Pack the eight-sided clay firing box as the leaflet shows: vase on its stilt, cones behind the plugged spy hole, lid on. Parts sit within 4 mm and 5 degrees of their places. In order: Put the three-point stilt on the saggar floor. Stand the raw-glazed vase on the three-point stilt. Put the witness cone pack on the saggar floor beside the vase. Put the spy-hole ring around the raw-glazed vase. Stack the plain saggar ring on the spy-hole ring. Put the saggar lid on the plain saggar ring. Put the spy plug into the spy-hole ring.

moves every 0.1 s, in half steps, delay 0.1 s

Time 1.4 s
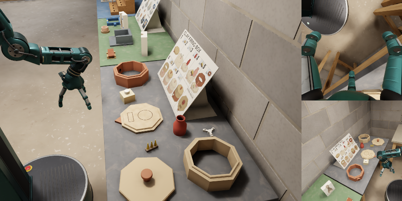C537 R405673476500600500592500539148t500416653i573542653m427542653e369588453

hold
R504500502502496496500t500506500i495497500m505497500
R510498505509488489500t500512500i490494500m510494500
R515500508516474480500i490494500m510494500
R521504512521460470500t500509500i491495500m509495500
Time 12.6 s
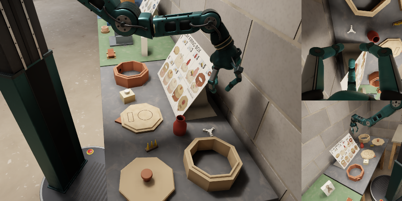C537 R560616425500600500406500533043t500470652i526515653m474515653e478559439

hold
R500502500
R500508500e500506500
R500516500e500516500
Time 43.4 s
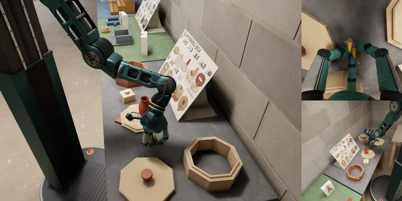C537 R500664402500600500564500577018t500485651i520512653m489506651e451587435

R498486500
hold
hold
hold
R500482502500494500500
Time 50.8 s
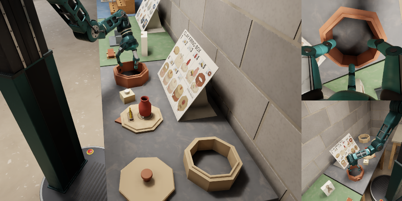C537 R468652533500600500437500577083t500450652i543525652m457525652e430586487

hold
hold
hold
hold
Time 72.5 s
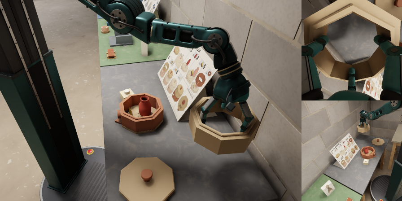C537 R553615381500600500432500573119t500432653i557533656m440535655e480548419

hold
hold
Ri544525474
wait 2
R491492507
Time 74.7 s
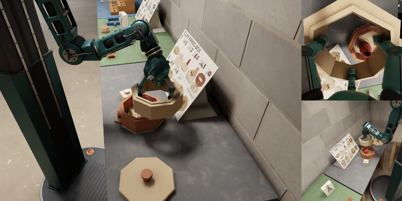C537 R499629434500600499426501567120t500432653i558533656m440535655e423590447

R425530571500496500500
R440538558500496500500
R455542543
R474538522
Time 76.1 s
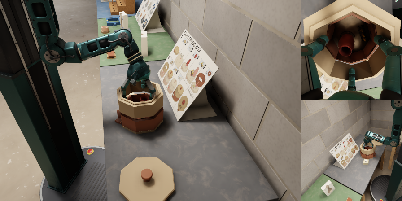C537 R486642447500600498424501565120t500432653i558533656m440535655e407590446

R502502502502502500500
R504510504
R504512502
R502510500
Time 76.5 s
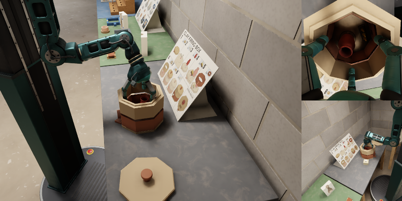C537 R486645448499600499424500565120t500432653i558533656m440535655e408590447

R500508500
R498504500
R498498500
hold
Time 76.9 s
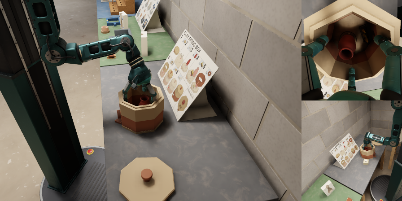C537 R486647448500600499424500565120t500432653i558533656m439535655e408590447

R498496500
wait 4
Rt500477493i523513490m481511491
Rt500510499i497498498m508495499
Rt500521498
Rt500520498i499499498
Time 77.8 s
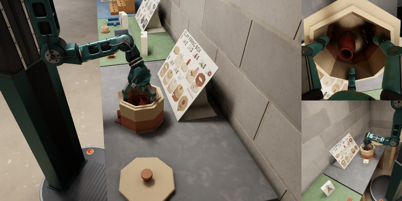C537 R486647448500600499424500565110t500437653i554531655m444532654e408590447

Rt500514498i499499499m504498500
Rt500497501i499499499
Rt500491501i499499499
Rt500490501i498499498
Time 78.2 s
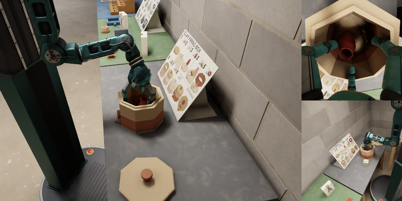C537 R486646448500600499424500565096t500451652i552530654m449530654e408590447

Rt500494500
Ri499499499
hold
hold
R498478498
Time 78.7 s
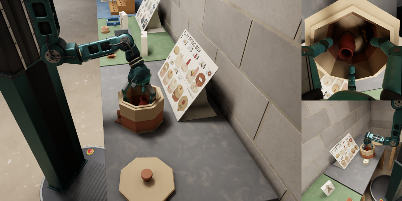C537 R486646448500600499424500565099t500443652i550529652m449530654e408590447

R496452494
R497428488i499500499
R500418476498502500500
R506436444500506500500
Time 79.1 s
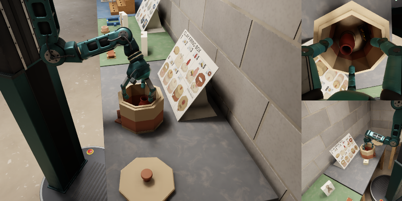C537 R486636446500600499424500565099t500443652i549528652m449530654e409590447

R510464412500510500500
R511490394500512500500
R513506391500510500500
R513514391498510500500
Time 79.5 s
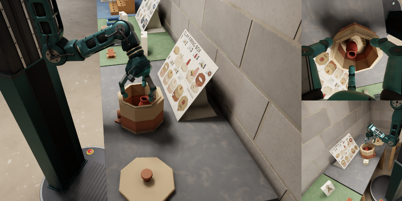C537 R487629428500600500429500570098t500443652i548528651m449530654e412590447

R511516390498510500500
R511518392498512500500
R511518392498512500500
R513518393498510500500
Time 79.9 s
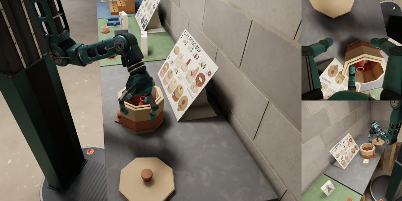C537 R489633406500600500435500576098t500443652i548528651m449530654e420590443

R513518393498510500500
R511520392498512498500
R511524394498512498500
R511538400498510500500
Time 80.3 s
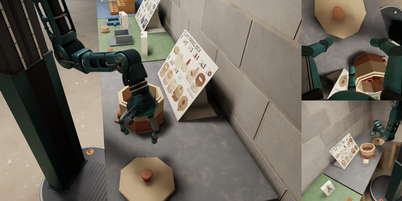C537 R491637383500600500441500581098t500443652i548528651m449529654e429588434

R510550410498510500500
R508562434498508500500
R507564458498506498500
R503554482
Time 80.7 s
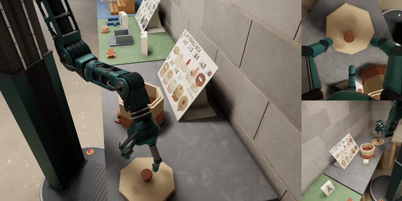C537 R493647367500600500446500584098t500443652i548528651m449529654e436584425

R500536494498502500500
R500518500
hold
hold
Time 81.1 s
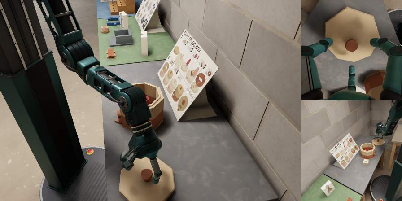C537 R493654365500600499447500585098t500443652i548528651m449529654e437584424

hold
R502522504t500505500i494496501m501499498
R502542506502502498500t500511500i489494501m506497498
R502556504t500512500i489493501m508496499
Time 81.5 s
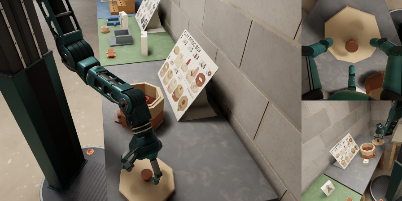C537 R494659366500600500448500585086t500449652i542524652m452528652e437583424

R502558502t500512500i489494501m510494500
R500546500t500511500i496498500m511494500
R500528500t500504500i496498500m510494500
R500512500t500505500i497498500m504497500
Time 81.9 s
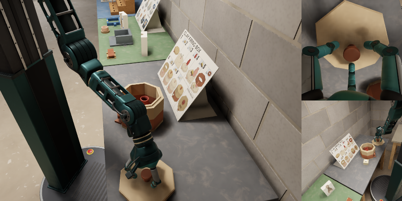C537 R494668366500600500448500585066t500460652i535520652m462522652e440581421

Rm504498500
Rt500504499i496498499m504498499
Rt500511497i487492496m515492496
Rt500503500i497498500m503498500
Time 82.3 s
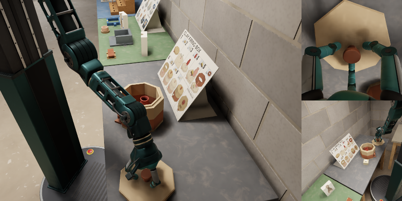C537 R494668366501600500448500585054t500465651i530517651m469518652e440581421

Rt500503501i498499501m503498501
Rt500501502i500500502m501500502
Rt500503501i498499501
Rt500504500i496498500m504498500
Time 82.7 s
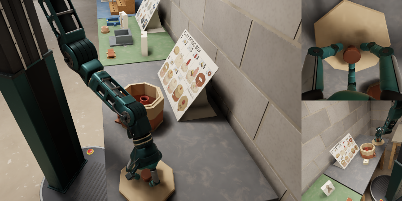C537 R494668366501600500448500585045t500469653i527515652m473516652e440581421

Rt500505500i496498500m504498500
Rt500505500i496498500m504498500
Rt500505500i496498500m504498500
Rt500505500i496498500m504498500
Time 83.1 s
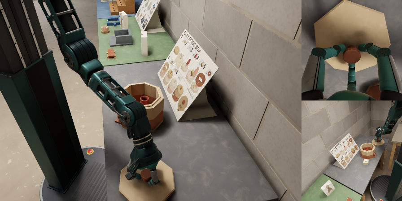C537 R494668366501600500448500585035t500475652i522513652m477513652e440581421

Rt500505500i496498500m504498500
Rt500505500i496498500m504498500
Rt500500499i496498500m504498500
Rt500499500i496498500m504498500
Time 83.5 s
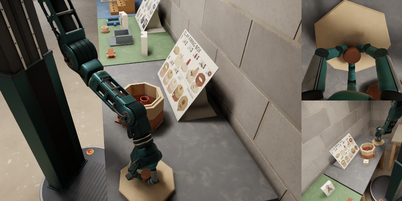C537 R494668366501600500448500585026t500478653i518511653m482511652e441581421

Ri501500500m504498500
Ri501500500m504498500
Rm502499500
Rt500513495i483490492m515491492
Rt500522490i473485484m524486484
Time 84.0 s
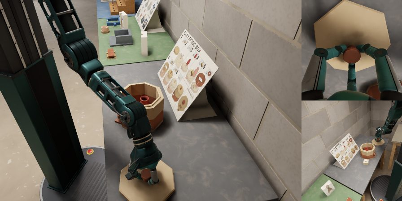C537 R494668366501600500448500585023t500478653i518510652m485509653e440581421

Rt500518491i477487486m521488486
Rt500520489i475485483m524486483
Rt500523487i471483479m528484479
Ri471483480
hold
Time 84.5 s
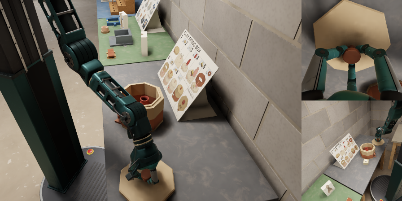C537 R494668366500600501448499585020t500480652i516509652m486508652e441581421

hold
hold
R500496498
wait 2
R500478498t500527484i466481473m532481473
R500460496t500530481i463479469m535479469
R500446496t500530481i462478467m537479467
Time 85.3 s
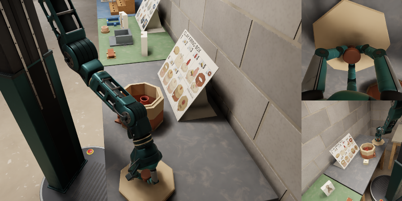C537 R494666366500600501448499585019t500481651i516509652m486508652e439582422

R500436500500500500500t500527484i465480471m534480471
R500444502t500530481i462478467m537479467
R500460502
R498482502
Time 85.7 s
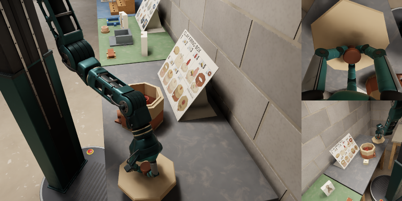C537 R494655365500600501448500585019t500481651i516509652m486508651e437583424

hold
hold
hold
hold
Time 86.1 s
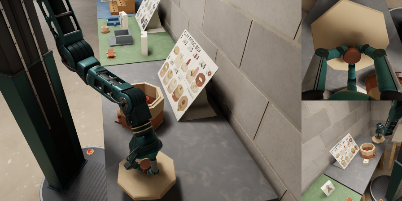C537 R494654365500600501448500585019t500481651i516509652m486508651e437583424

hold
R500496502
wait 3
R498474500
R498448500500498500500
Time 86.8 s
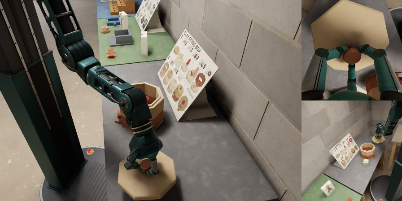C537 R494653366500600501448499585019t500481651i516509652m486508651e436584425

R500420506
R497408520500498500500
R495410544500496500500
R492420568502494502500t500529482i461479466
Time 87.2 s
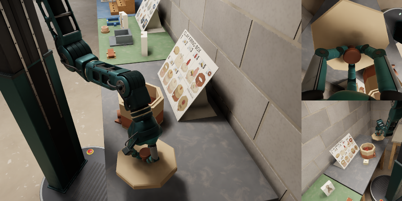C537 R493637369501600500446500584019t500481651i516509652m486508651e434585428

R490438590i461479466
R489454600502496502500i461479466
R489470608504494502500i461479466m537479466
R489476608504494502500i461479466
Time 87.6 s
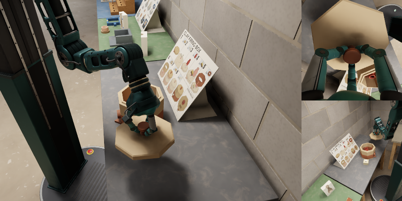C537 R492627389500600501443499582019t500481651i516509652m486508651e428588437

R487480607502494502500i461479466
R487480607502494502500i461479466
R487480607504494502500i461479466
R489480608504494502500i461479466
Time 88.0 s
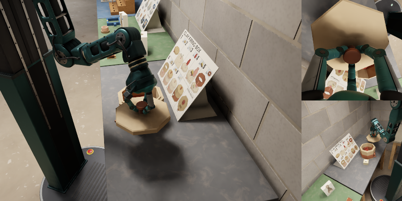C537 R489623413498600503439497579019t500481651i516509652m486508651e422590444

R489482608502494502500i461479466
R489484608502494502500i461479466
R487490607504496502500i461480466
R487498603504496502500i461480466
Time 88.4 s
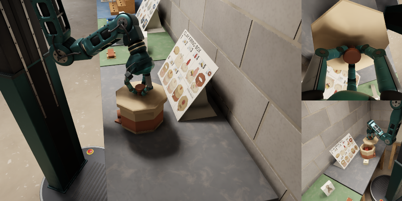C537 R487621433497600503437496577019t500481651i516509652m486508651e418590447

R488512587502496502500i461480466
R491526570502496502500i461480466
R495532540i461480466
R497526518502498500500i461480466
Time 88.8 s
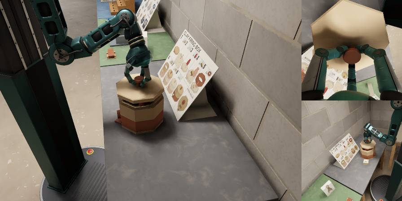C537 R486626447496600504435495576019t500481651i516509652m486508651e415590448

R498514504i461480466m537479466
Rt500529483i461480466m537479466
Ri461480466m537479466
Ri461480466m537479466
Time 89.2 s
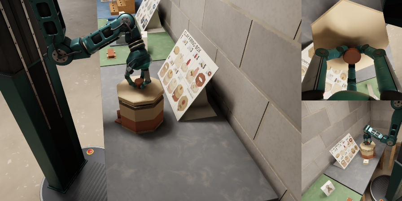C537 R486628448496600504435494575019t500481651i516509652m486508651e414590448

R500498500i461480466m537479466
R502508500500500502500i461480466m537479466
R504518500i461480466m537479466
R504520500i461480466m537479466
R500516500i460480466m537479466
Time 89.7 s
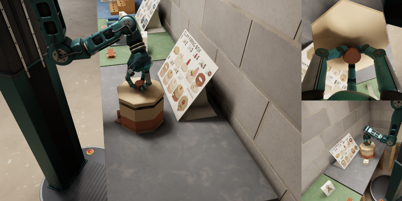C537 R486632448495600504435493575019t500481651i516509652m486508651e415590448

R498512500i460480466m537479466
R498510500i460480466m537479466
Ri460480466m537479466
Ri460480466m537479466
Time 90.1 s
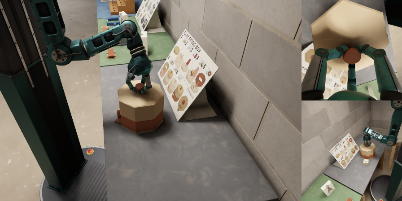C537 R486634448495600504435494575019t500481651i516509652m486508651e414590448

Ri460480466m537479466
Ri460480466m537479466
R500502500t500522488i468484476m530483476
Rt500508497i488494494m511494494
Rt500499500i500500501m500500501
Rt500499500i501501500m499501500
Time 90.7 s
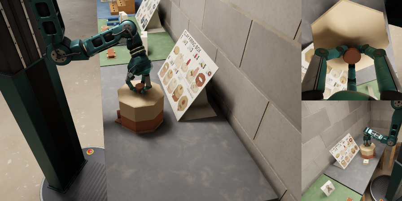C537 R486634448496600504435494575021t500480651i517510652m485509652e414590448

Rt500499500i501501500m499501500
Rt500498499i501501499m499501499
Rt500494500i505503500m494503500
Rt500486501i512507500m486508500
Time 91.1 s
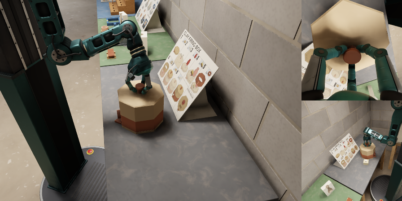C537 R486635448495600504435494575030t500475651i520512652m482511652e414590448

Rt500483501i516509500m483510500
Rt500481501m486508500
Rt500484500
R500502500t500487500i503502500
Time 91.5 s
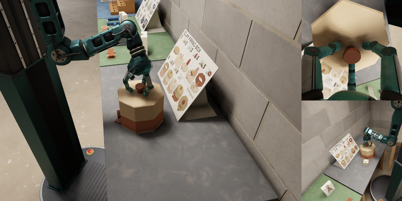C537 R486634448496600504435494575063t500458652i534520652m467519652e414590448

hold
Rt500495501
Rt500498501
Rt500499501
Rt500501501
Rt500502501
Rt500502501
Rt500503501
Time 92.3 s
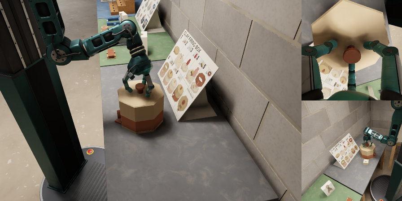C537 R486634448496600504435495575067t500454653i535520652m466520652e414590448

Rt500503501
R498498502t500503500i498499500m502499500
R496478500t500509499i496498500m504498500
R496452502502504498500t500512499
R497432520507518492500t500506499i496498500m504498500
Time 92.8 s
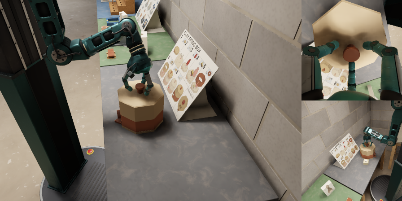C537 R486630448496600504435494576058t500462653i532518652m468518652e414590448

R495432540515534487500t500505500i496498500m503498500
R494450556525546482500t500504499i495497499m505497499
R494474566531554480500t500515496i482490494m517490494
R492492568537556482500t500503499i497498499m503498499
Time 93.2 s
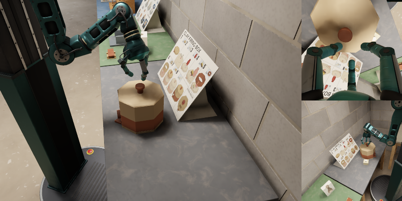C537 R485619459512598518460488591042t500470651i525515651m475515651e414590448

R488500565541556487500t500511497i487492495m513492495
R482506563547554493500t500493503i509505504m492505504
R478510561548552497500t500494502
R478514557548552503500i510506504
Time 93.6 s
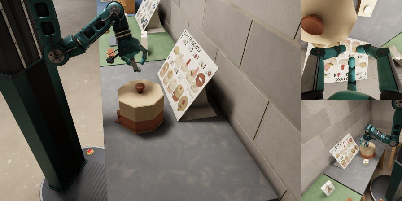C537 R482620473530587539494461592039t500471652i524514652m477514651e408590446

R479516553548554507500
R481518545543556513500
R481520539539558517500
R486524531535560520500
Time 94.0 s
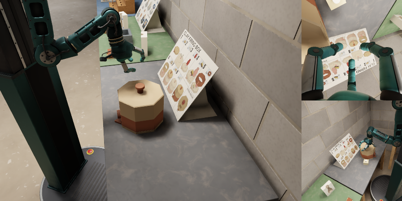C537 R479623483543576549531437571048t500468652i528516653m472516653e402590443

R486528523531560522500
R487530519524560526500
R487532517520562529500
R485534517518562531500
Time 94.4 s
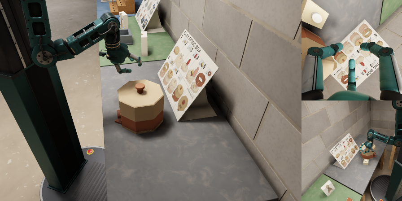C537 R476629487550576542567435537048t500467652i528516653m472516653e401590442

R485534517516560533500
R485532519514560537500
R485530519509558539500
R485528517507558541500
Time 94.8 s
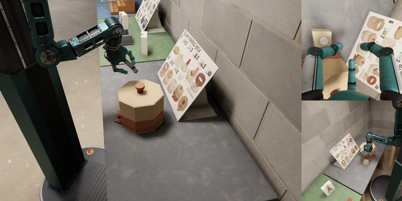C537 R472636491545584529588453497048t500467652i528516653m472516653e404590443

R487526513505558542500
R488526507503558544500
R490524499499556542500
R493522491495556542500
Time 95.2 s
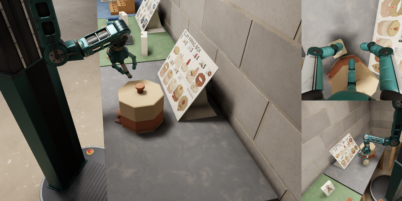C537 R469642492527595515589481459048t500467652i528516653m472516653e410590447

R495522482493558542500
R496522476491558540500
R496522470489556539500
R496524470490550535500
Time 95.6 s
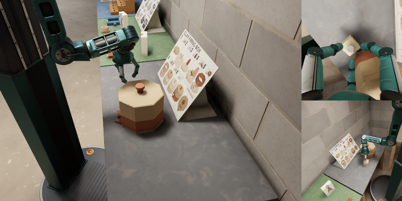C537 R467647487502600504568501426048t500467652i528516653m472516653e416590449

R498526474492542530500
R497528482493528520500
R499526488495518512500
R498516496
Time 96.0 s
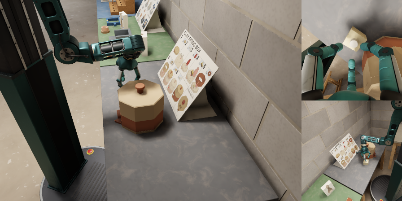C537 R466652483486599500548507413048t500467652i528516653m472516653e420590450

hold
hold
hold
R504514500
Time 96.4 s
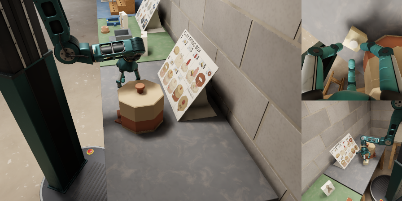C537 R466653483486599500548507412048t500467652i528516653m472516653e420590449

R506528500
R506536500
R502536500
R502530500
